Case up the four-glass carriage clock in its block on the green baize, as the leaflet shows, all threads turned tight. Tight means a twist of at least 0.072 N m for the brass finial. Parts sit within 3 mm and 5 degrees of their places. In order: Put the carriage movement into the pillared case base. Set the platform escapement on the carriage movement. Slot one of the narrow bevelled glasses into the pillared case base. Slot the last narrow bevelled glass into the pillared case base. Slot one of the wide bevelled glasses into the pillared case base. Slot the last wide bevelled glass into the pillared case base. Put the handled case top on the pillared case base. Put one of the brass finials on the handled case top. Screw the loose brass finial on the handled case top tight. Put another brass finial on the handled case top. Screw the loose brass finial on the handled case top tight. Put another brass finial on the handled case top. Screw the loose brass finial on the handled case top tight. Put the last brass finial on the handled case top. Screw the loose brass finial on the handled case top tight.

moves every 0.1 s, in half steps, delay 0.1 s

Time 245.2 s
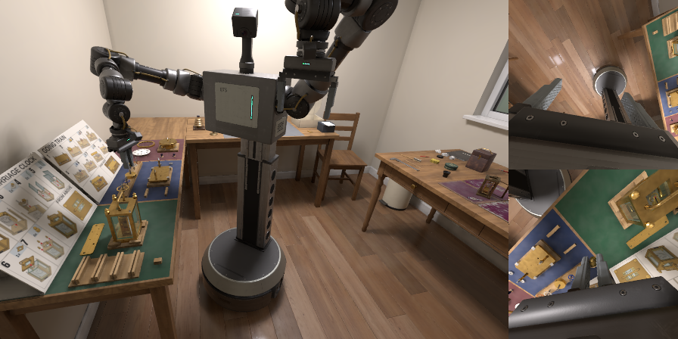C526 R383609460500600501483501401013e356518507 L532534405500600500411500547110e578467450

R544486397499476498500
R546490396499474498500
R546494396498474501500
R545498399498476501500
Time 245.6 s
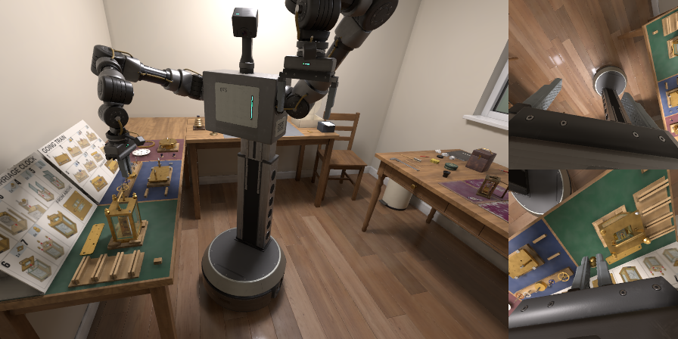C526 R392606440501600501500501400013e371517490 L532534405500600500411500547110e578467450

R540500405498478501500
R535502421498482501500
R528506437498486501500
R518518456500490500500
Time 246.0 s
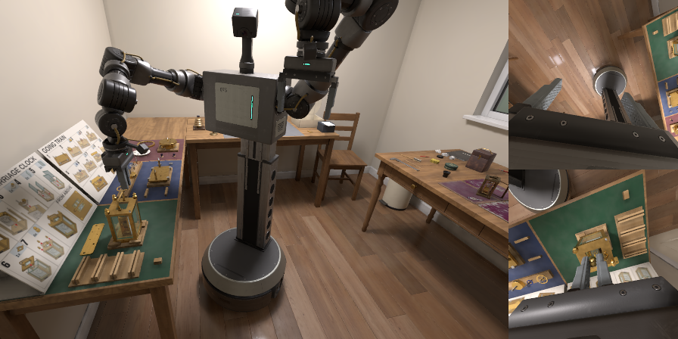C526 R400607422500600501514501401013e387519478 L532534405500600500411500547110e578467450

R511530473499494498500
R504542486
R500548497
R500540500
